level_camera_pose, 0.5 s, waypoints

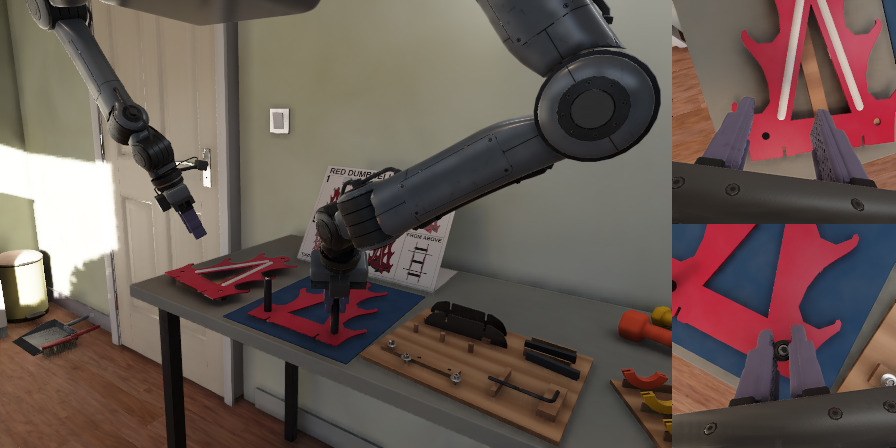R 11 331 740, -2 87 50, 100 0 5, 15. L -332 272 1015, 36 91 22, 52 0 -85, 52. Base. Camera 400, 1 24 97, 100 -4 0
R503583435498587550600500505015 L417568504536591522552500415052 B500500500

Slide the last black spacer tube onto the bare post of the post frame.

R503584435498586550600500505034
